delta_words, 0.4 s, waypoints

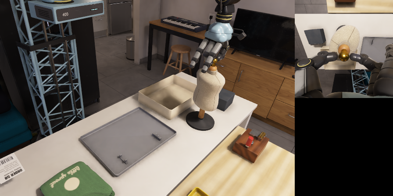R 312 375 870, 1 100 -1, -74 1 -67, 31, tips 0 -29 157, 30 118 162, 0 26 160, -30 118 162. Camera 717, 2 55 83, 100 -4 0

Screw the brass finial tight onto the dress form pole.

R left 1 near 1 ccw 2 open 1t500501500i500506495m500500500r500506495
